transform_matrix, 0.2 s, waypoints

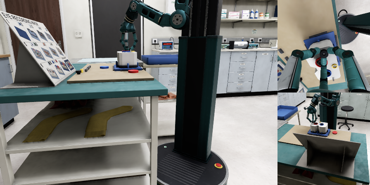R 137 -357 988, 0 0 -100, 4 100 0, 24, tips 0 -21 151, 17 10 152, -17 10 152. Base. Camera 1046 402 1014, -77 -58 -26, -60 80 -1
matrix: -0.999 0.036 0.002 0.137 0.036 0.999 0.002 -0.357 -0.002 0.002 -1.000 0.988; gripper: 0.024; thumb: 0.000 -0.021 0.151; index: 0.017 0.010 0.152; middle: -0.017 0.010 0.152
base: 0.000 0.000 0.000

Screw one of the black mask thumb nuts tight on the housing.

matrix: -0.927 0.374 0.002 0.137 0.374 0.927 0.003 -0.356 -0.001 0.004 -1.000 0.988; gripper: 0.005; thumb: 0.000 -0.009 0.147; index: 0.002 0.001 0.144; middle: -0.002 0.001 0.143
